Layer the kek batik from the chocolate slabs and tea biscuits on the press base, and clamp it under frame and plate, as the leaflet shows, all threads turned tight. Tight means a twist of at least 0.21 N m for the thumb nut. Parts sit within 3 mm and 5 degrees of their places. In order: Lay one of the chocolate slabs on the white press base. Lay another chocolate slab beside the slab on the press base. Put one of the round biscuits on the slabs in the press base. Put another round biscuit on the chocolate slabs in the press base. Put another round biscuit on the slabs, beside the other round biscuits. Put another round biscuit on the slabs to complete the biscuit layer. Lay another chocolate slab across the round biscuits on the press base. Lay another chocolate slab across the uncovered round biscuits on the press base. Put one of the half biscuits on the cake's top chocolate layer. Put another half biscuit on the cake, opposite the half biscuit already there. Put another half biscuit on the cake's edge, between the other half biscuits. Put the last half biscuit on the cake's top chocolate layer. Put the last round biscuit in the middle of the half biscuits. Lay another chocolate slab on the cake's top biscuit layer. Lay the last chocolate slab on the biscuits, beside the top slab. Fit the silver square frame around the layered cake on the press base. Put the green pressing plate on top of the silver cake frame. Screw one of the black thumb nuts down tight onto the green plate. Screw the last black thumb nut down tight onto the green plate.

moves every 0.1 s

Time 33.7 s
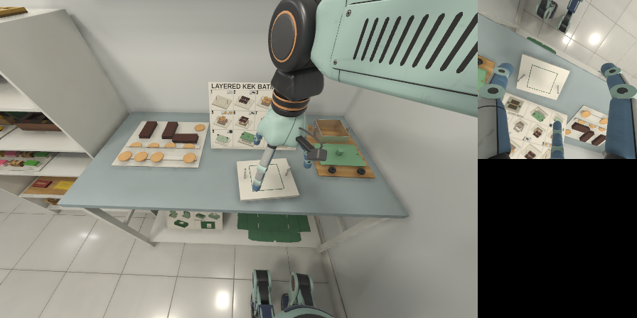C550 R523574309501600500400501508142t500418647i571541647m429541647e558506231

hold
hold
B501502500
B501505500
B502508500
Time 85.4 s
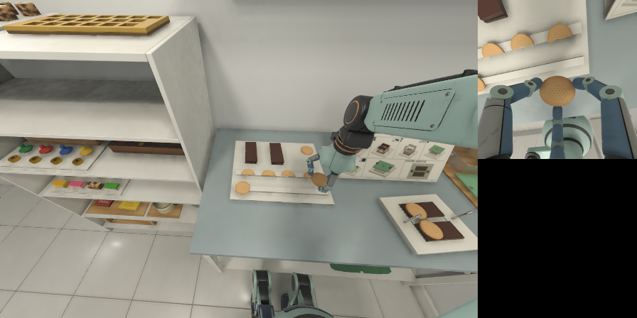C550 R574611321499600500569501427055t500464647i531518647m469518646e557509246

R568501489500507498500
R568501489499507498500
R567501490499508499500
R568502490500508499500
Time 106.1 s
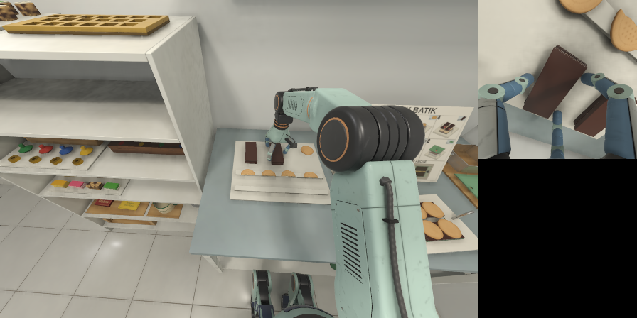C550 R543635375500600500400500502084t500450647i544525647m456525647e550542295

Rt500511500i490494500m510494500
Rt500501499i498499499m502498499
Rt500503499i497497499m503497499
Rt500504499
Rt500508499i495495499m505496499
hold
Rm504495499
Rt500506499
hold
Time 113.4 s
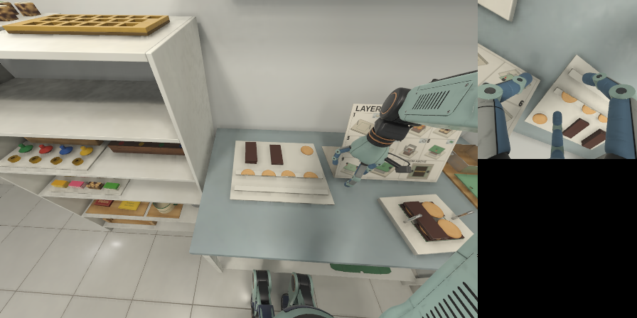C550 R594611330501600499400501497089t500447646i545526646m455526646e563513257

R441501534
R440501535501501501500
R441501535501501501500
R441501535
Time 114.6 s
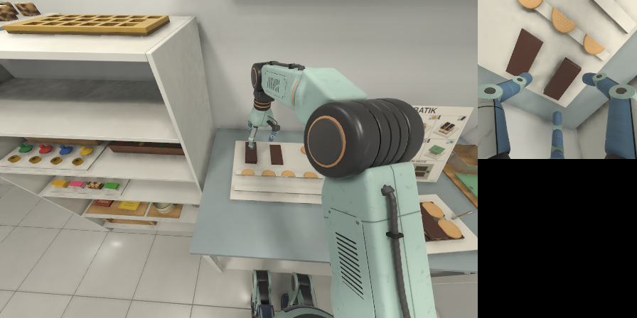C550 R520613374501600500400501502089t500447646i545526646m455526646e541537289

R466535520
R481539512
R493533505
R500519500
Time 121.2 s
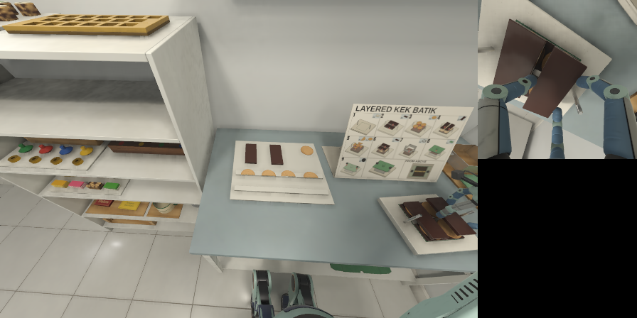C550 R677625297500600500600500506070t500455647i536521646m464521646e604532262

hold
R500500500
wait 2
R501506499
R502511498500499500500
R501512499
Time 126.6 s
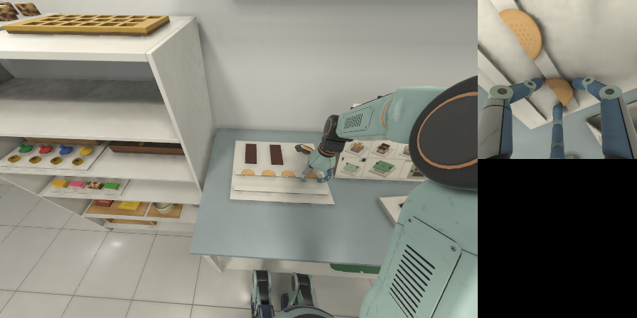C550 R577637342500600500589500545055t500464646i531518647m470518646e562523274

hold
Rt500505500i495497500m504497500
Rt500512500i490494500m509494500
Rm509494500
Rt500502500i496498499m503498500
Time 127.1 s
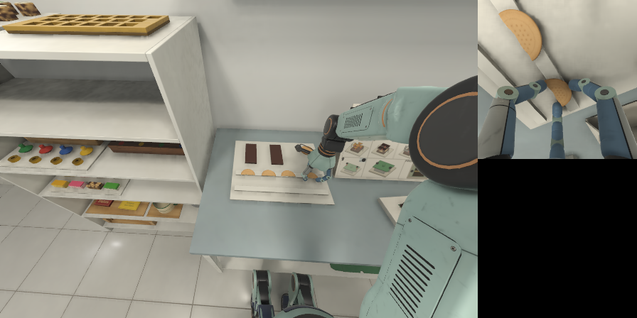C550 R577636342500600500589500545040t500474647i525515647m475513646e562522274

Rt500500499i495497498m502500499
hold
Rt500504499i493496498m505499499
hold
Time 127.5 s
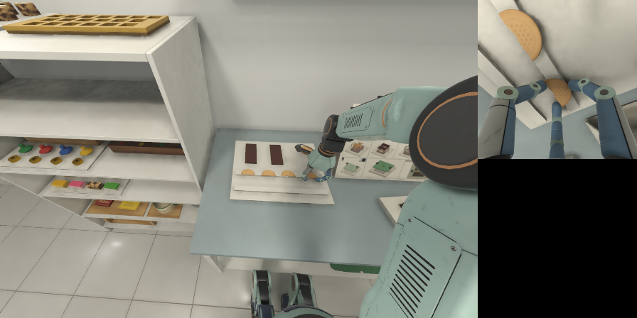C550 R577636342500600500589500545039t500474646i525514647m476513646e562522274

Rm505500499
R500499500m505500499
R500492500
R500483500
R500470500
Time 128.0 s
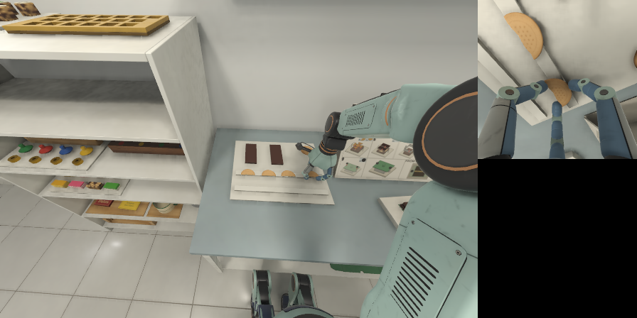C550 R577634342500600500589500545038t500474646i525514647m476513646e562521272

R502460499500501500500
R512453493500509500500
R525455485499517500500
R539471477499523500500
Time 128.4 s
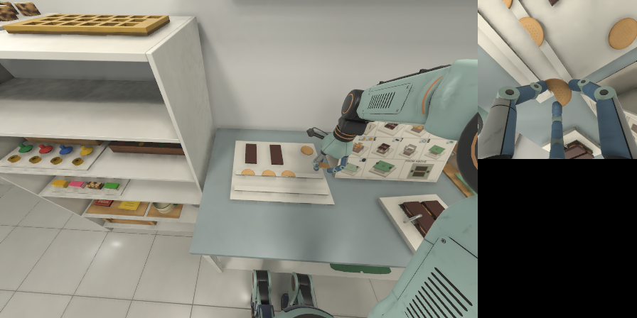C550 R582614338500600500594500533038t500474646i525514647m476513646e561516263

R550487470499527500500
R554497467499529500500
R555500466500529500500
R555501466500530499500
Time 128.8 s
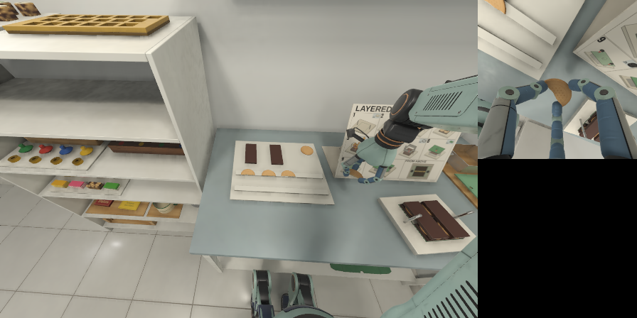C550 R601611327499600500600501497038t500474646i525514647m476513646e565513257

R555501465499531499500
R554501466499531499500
R555501466499531499500
R555501466499529499500
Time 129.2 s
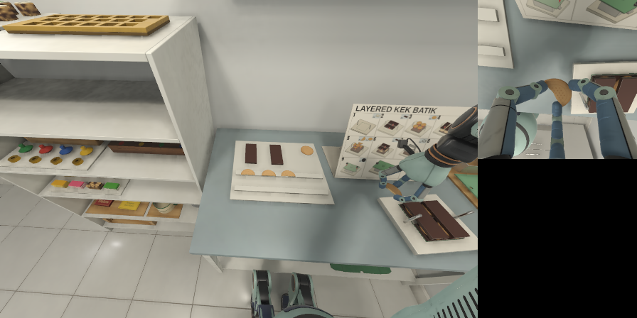C550 R628611310500600500585501448038t500474646i525514647m476513646e571514255

R554503466499528500500
R549511469499525499500
R540521475499521499500
R524527486500513499500
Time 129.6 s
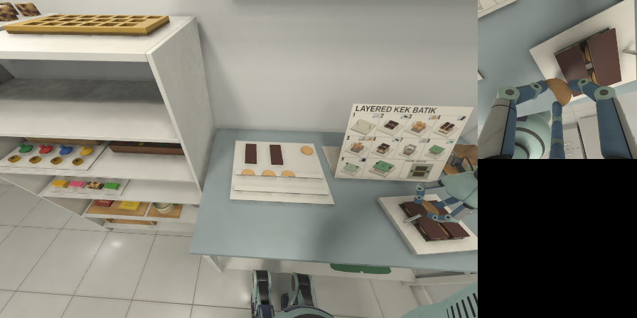C550 R648615297499600500561501420038t500474646i525514647m476513646e582517256

R510527494500506499500
R502517499
R500506500499501499500
hold
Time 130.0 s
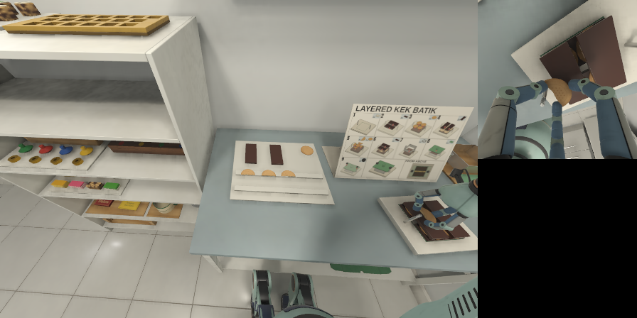C550 R651623295500600500556500417038t500474646i525514647m476513646e586519258

hold
hold
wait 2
R501506499501498500500
R502512498501496500500
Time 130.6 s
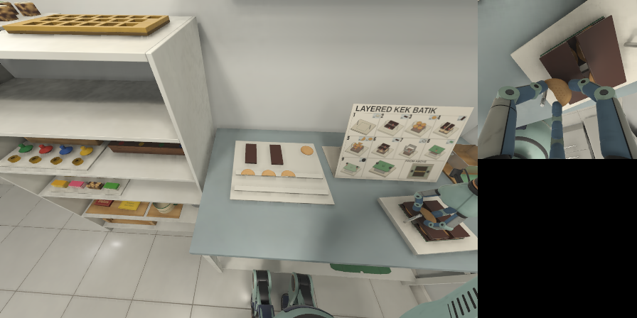C550 R651624295500600500557500418038t500474646i525514647m476513646e586519258

R502513499
R501509500
R500505500
hold
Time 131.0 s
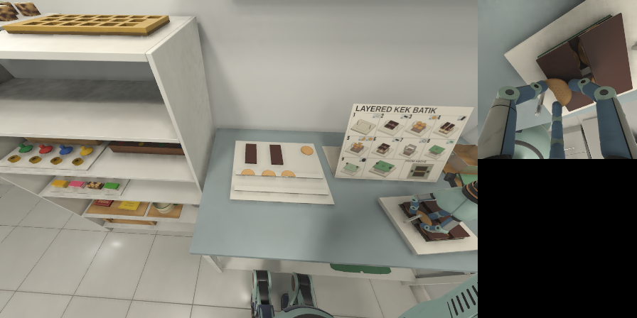C550 R651628295500600500559500419038t500474646i525514647m476513646e587520259

hold
hold
Rt500501500i496498499m502500500
Rt500501500i499500500m501500500
Rt500498500i502501500m498501500
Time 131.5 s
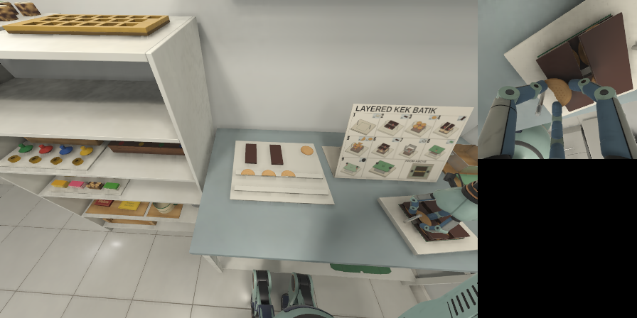C550 R651628295500600500559500419039t500474646i525515647m476513647e587520259

Rt500496500i504502500m496502500
Rt500493500i504502500m495503500
Ri503501499m497503500
Rt500497500i501501499
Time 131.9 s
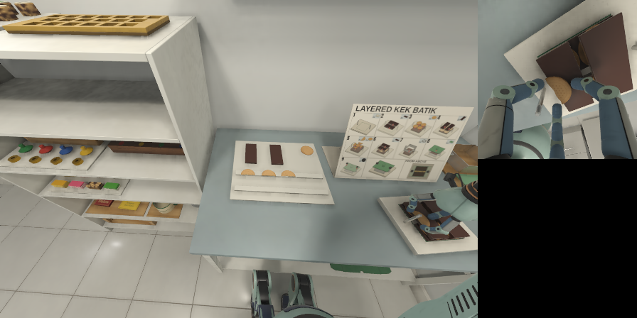C550 R651628295500600500559500419050t500467647i529517647m471516647e587520259

hold
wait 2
R498480501t500497500i502501500m498501500
R494461504500499500500
R476459512500494500500m498501500
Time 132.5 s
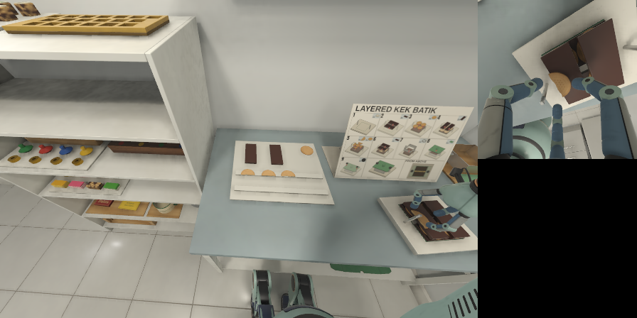C550 R650620296500600500559500419054t500465647i530518646m470517647e584518257

R457469521499488500500
R445483528499482500500
R441495530500478501500
R438500531500475501500
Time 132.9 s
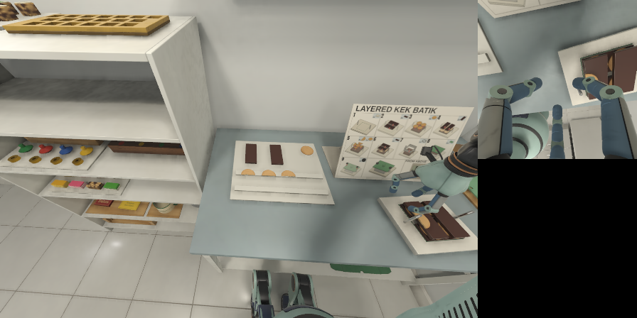C550 R632611305501600500574499433056t500464647i531518647m469518647e571513254

R438500531500473501500
R438500532500472501500
R438501531500472501500
R438501531501472502500
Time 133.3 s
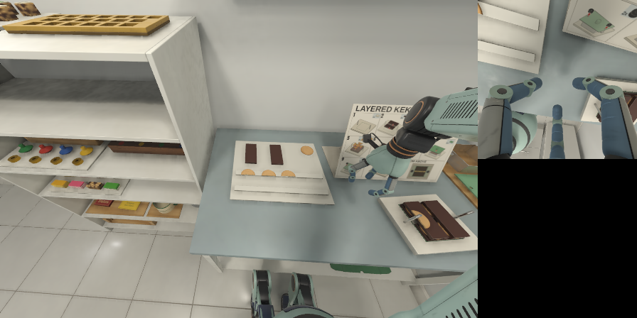C550 R602611320501600499596498472056t500464647i531518647m469518647e563511253

R438500531501471502500
R438500532500472501500
R437502532500473501500
R438503531501474501500
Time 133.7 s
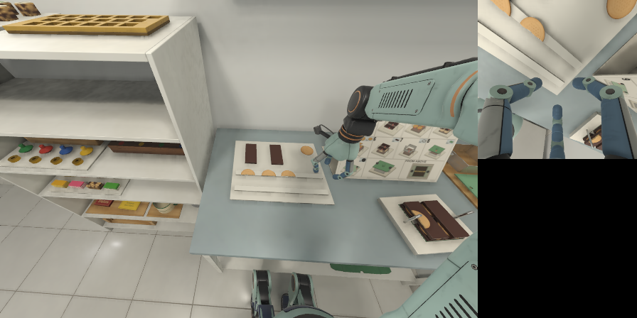C550 R576611333501600499599499513056t500464647i531518647m469518647e559513257

R440507530501475501500
R451523524500480502500
R466540517500485502500
R483543509500491501500
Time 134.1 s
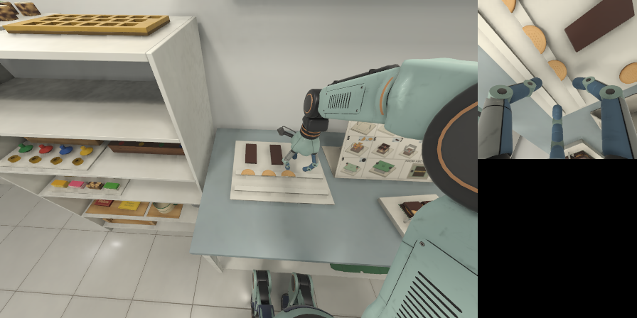C550 R555620343501600499591500542056t500464647i531518647m469518647e555518267

R494535503
R500519500
R500507500
hold
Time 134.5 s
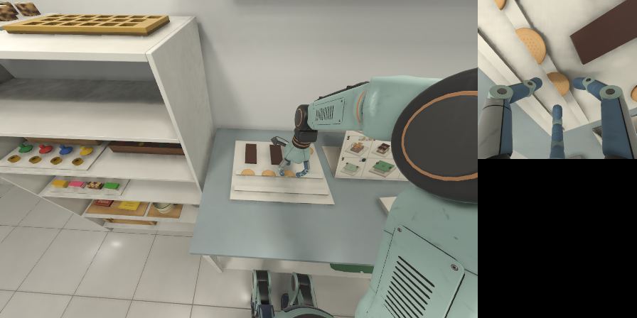C550 R554629344500600499589500545056t500464647i531518647m469518647e554520272

hold
hold
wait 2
R501508499
R502516498
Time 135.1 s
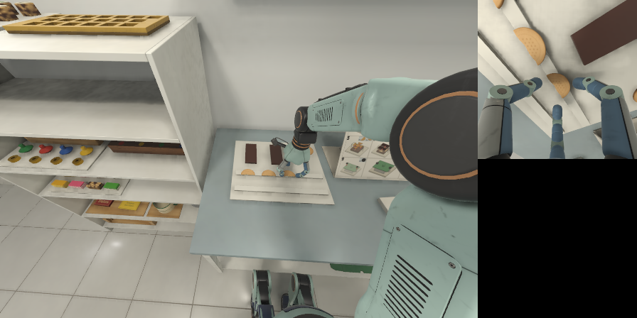C550 R554631344500600500589500545056t500464647i531518647m469518647e554521272

R501517499
R500514499
R500508499
hold
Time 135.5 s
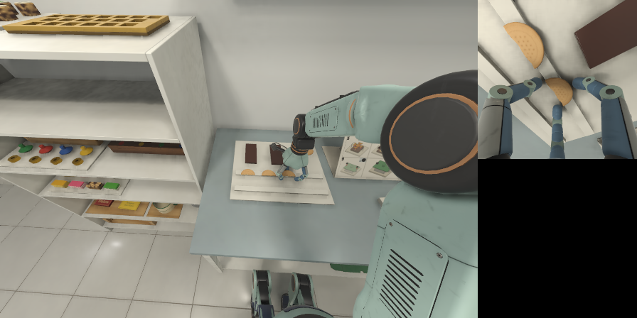C550 R554636344500600500589500545056t500464647i531518647m469518647e554522275

hold
Rt500506500i495497500m505497500
Rt500512500i490494500m511494500
Rt500509500i493496500m507496500
Rt500503499i495497498m505497498
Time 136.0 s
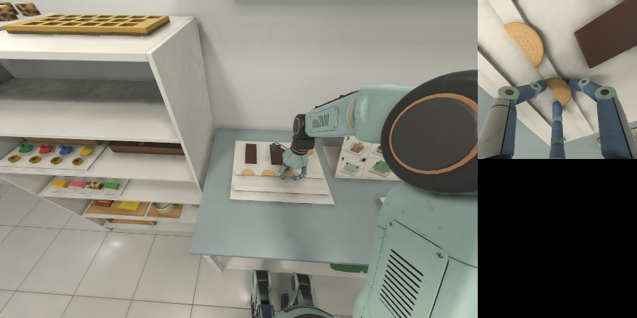C550 R554636344500600500589500545040t500473647i526515647m476514647e554522275

Rt500501499i495497498m503499498
Rt500504499i493496498m505498499
hold
hold
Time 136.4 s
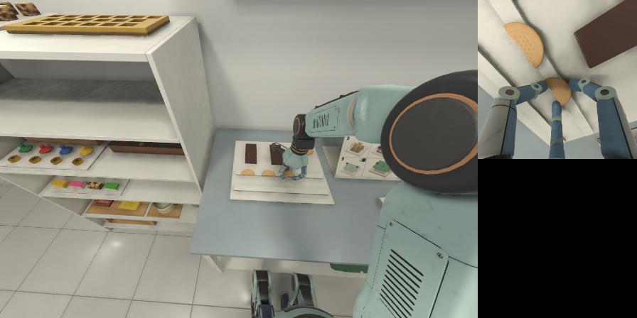C550 R554636344500600500589500545038t500475646i525514647m477512647e554522275

Rm505500499
R500499500
R500492500
R500483501
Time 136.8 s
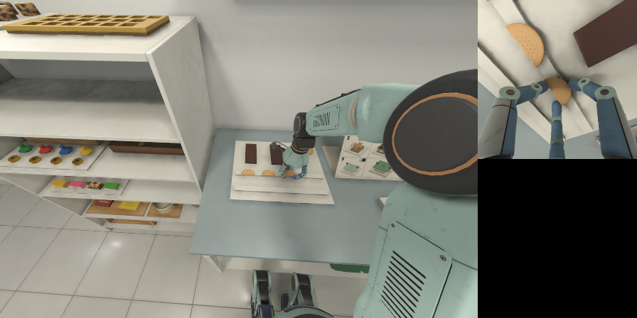C550 R554634344500600500589500545037t500475646i525514647m477512647e555522274

R500469500t500501499m505501498
R503457499500499500500
R515452495500493500500
R530456489500486500500
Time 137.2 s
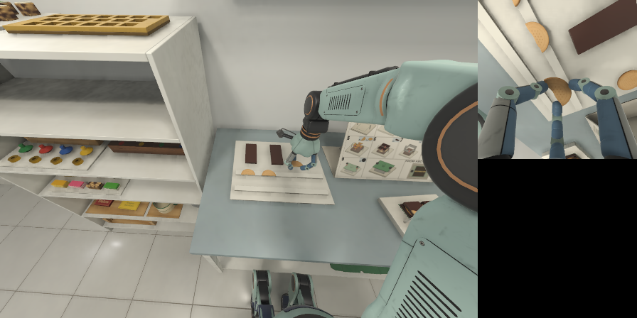C550 R559616342500600500586500551037t500475646i526514647m478512646e555517266

R546472484500482500500
R557490480500479500500
R562498478500478500500
R562500477500477500500
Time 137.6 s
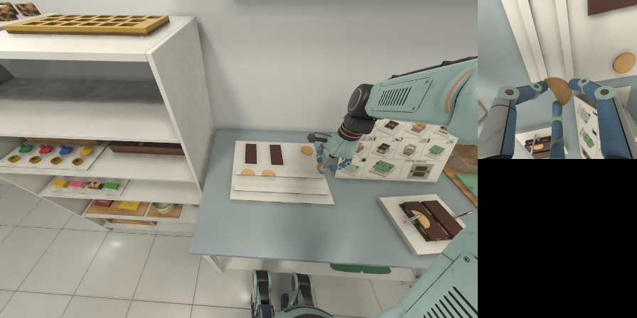C550 R583611333499600501566500575037t500475646i526514647m478512646e560513258

R562501477500476499500
R562501477499476499500
R563501477499475499500
R563501477500475499500
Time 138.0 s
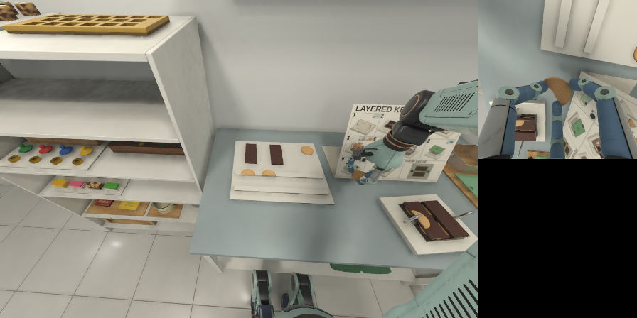C550 R606611324499600500539500592037t500475646i526514647m478512646e566513257

R563501477500475499500
R562501477500475498500
R563502477500475498500
R563502477500475499500
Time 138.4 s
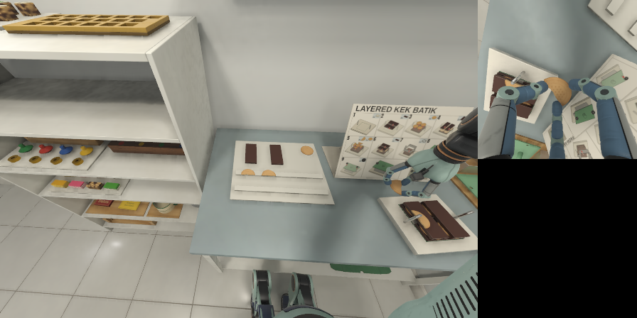C550 R636611313499600500498500600037t500475646i526514647m478512646e575516259

R563502477500476499500
R563501477500476499500
R563501477500477499500
R561504477500479499500
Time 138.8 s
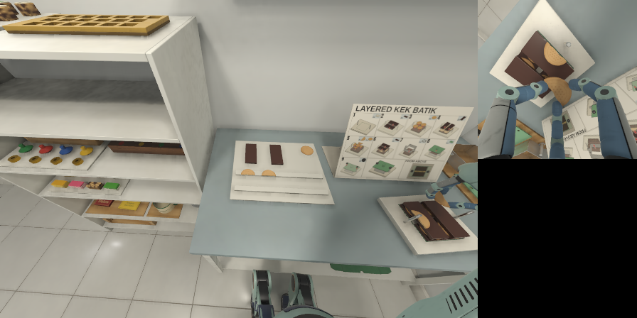C550 R662611303499600500464499593037t500475646i526514647m478512646e590523261

R556512479500481499500
R548521483500483499500
R529527490500489498500
R512528496500494498500
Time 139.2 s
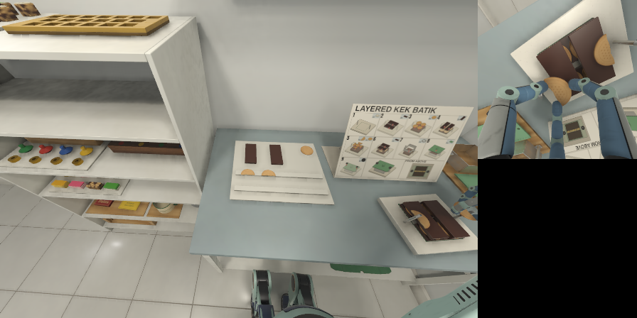C550 R678618297499600500446499584037t500475646i526514647m478512646e604532261

R502518499
hold
hold
hold
hold
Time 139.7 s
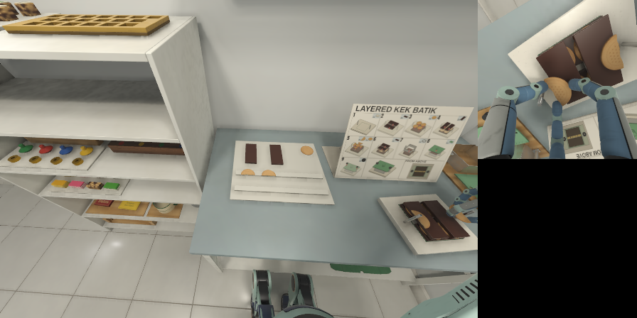C550 R679623297500600500444500583037t500475646i526514647m478512646e605533262

hold
hold
R501506500
R501512500500499500500
R501513501
